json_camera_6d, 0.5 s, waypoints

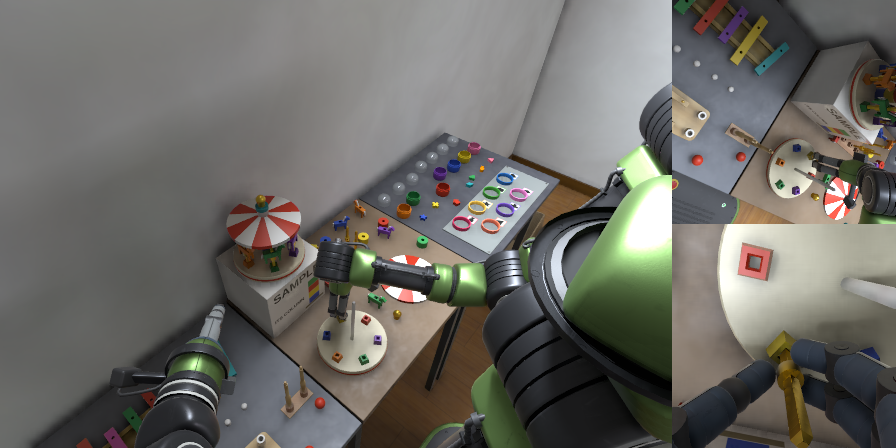R 14 206 1038, -1 77 64, -30 60 -74, 9, tips 0 -14 145, 12 13 146, -12 12 146. L -175 193 572, -20 20 96, 16 -96 23, 126, tips 0 75 145, 12 -74 147, -12 -74 147. Base. Camera 934, 0 -72 -70
{"right": {"position": [0.014, 0.206, 1.038], "rotation": [0.953, 0.203, -0.224, -0.302, 0.603, -0.738], "gripper": 0.009, "thumb": [0.000, -0.014, 0.145], "index": [0.012, 0.013, 0.146], "middle": [-0.012, 0.012, 0.146]}, "left": {"position": [-0.175, 0.193, 0.572], "rotation": [-0.966, -0.201, -0.162, 0.160, -0.959, 0.235], "gripper": 0.126, "thumb": [0.000, 0.075, 0.145], "index": [0.012, -0.074, 0.147], "middle": [-0.012, -0.074, 0.147]}, "base": [0.000, 0.000, 0.000]}

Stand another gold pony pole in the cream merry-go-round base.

{"right": {"position": [0.014, 0.206, 1.038], "rotation": [0.953, 0.204, -0.223, -0.302, 0.604, -0.738], "gripper": 0.020, "thumb": [0.000, -0.019, 0.145], "index": [0.012, 0.018, 0.146], "middle": [-0.012, 0.019, 0.146]}, "left": {"position": [-0.175, 0.193, 0.572], "rotation": [-0.966, -0.201, -0.163, 0.160, -0.959, 0.235], "gripper": 0.126, "thumb": [0.000, 0.075, 0.145], "index": [0.012, -0.074, 0.147], "middle": [-0.012, -0.074, 0.147]}, "base": [0.000, 0.000, 0.000]}
